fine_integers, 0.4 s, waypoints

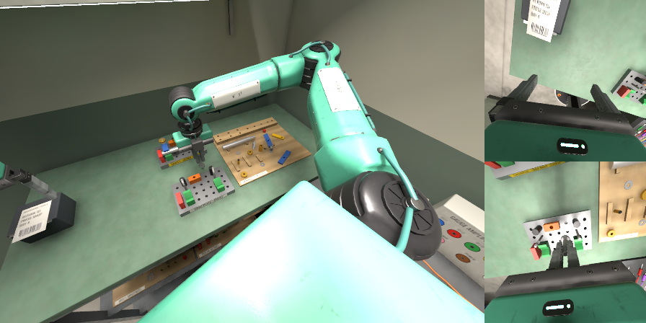R 511 -184 1016, 1 0 -100, -20 -98 0, 9. L 566 238 1093, 0 0 -100, 0 -100 0, 110. Base. Head -40 48. Camera 116 -50 1440, 51 -43 -75, -64 -77 0
51144,-18421,101557,31245,-3147,98,911,56643,23828,109348,31415,4,-20,11000,0,0,0,-6949,8428

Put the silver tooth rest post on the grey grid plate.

50304,-15609,96011,31252,-3010,83,0,56630,23844,109305,31415,4,-12,11000,-11,9,4,-6942,8426
